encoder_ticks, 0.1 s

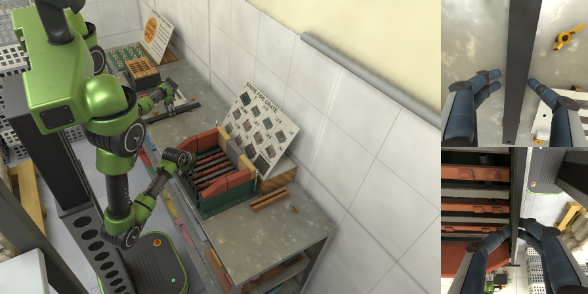R joints -36 -22 123 -7 -56 -144, 344 0 119, -1 31 -95, -99 -13 -4, 0, tips 0 -9 145, 12 7 146, -12 9 146. L joints 35 17 68 -33 -67 -116, 480 554 23, -1 -6 -100, -1 100 -6, 44, tips 0 31 145, 12 -30 146, -12 -30 146. Torso joints 787. Base. Camera 24 -911 1247, 34 62 -71, 88 -48 1
1638,1799,3445,1963,1410,413,0,0,-9,145,12,7,146,-12,9,146,2441,2243,2824,1674,1289,729,44,0,31,145,12,-30,146,-12,-30,146,787,0,0,2048

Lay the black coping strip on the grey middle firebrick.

1638,1794,3428,1960,1433,417,1,0,9,136,12,-10,137,-12,-9,138,2443,2246,2810,1671,1303,736,38,0,28,145,12,-27,146,-12,-27,146,788,0,0,2048
